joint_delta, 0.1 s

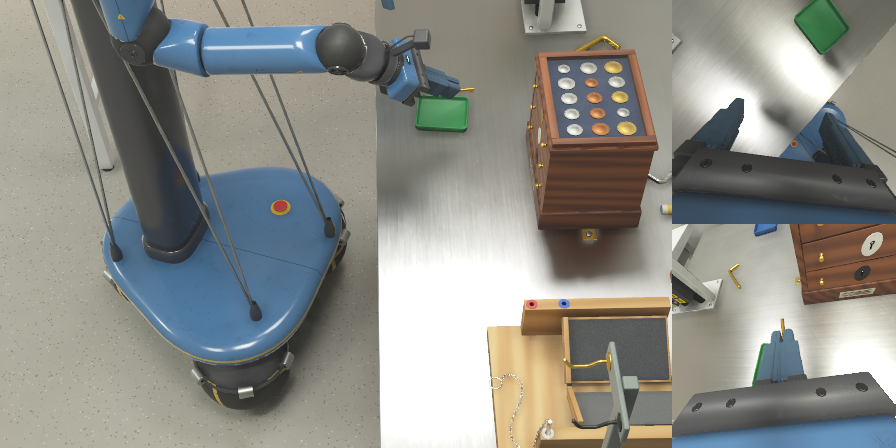R joints -10 -6 103 27 -50 156, 541 -60 113, 66 46 -59, 48 -87 -13, 2. L joints -1 -12 124 16 -94 147, 412 146 123, 29 -29 -91, -63 -78 5, 94. Torso joints 802. Camera 875 -1304 1330, -26 58 -77, 94 35 -6

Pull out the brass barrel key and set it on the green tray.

R481486456554530456498
